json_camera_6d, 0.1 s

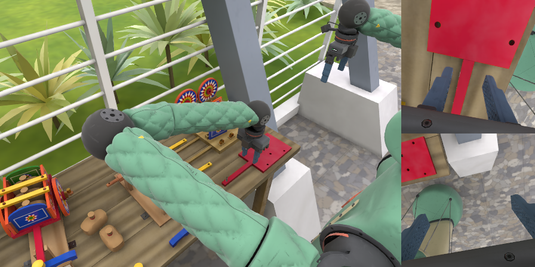R 475 -218 1030, 0 74 67, 73 -46 50, 110. L 187 88 1092, 0 74 67, 68 49 -54, 42. Base. Camera 833, 0 -74 -67
{"right": {"position": [0.475, -0.218, 1.030], "rotation": [-0.679, -0.491, 0.546, 0.735, -0.456, 0.503], "gripper": 0.110}, "left": {"position": [0.187, 0.088, 1.092], "rotation": [0.734, -0.458, 0.501, 0.679, 0.493, -0.544], "gripper": 0.042}, "base": [0.000, 0.000, 0.000]}

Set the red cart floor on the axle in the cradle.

{"right": {"position": [0.474, -0.218, 1.031], "rotation": [-0.679, -0.491, 0.546, 0.735, -0.456, 0.503], "gripper": 0.110}, "left": {"position": [0.186, 0.104, 1.107], "rotation": [0.734, -0.459, 0.501, 0.679, 0.492, -0.544], "gripper": 0.042}, "base": [0.000, 0.000, 0.000]}
